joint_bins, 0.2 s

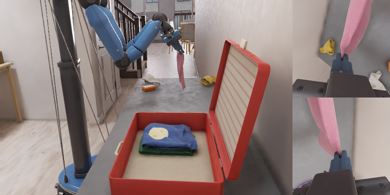R joints -17 18 120 -9 -107 -79, 572 -104 317, 53 0 -85, 85 1 53, 5. L joints -18 19 119 -10 -107 -77, 572 94 314, 52 0 -85, -85 -1 -52, 5. Torso joints 766. Base. Camera 295 -1653 574, 3 95 -32, 100 -5 -4

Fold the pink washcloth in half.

127 129 127 127 128 129 10 129 128 128 129 128 127 10 128 118 93 116
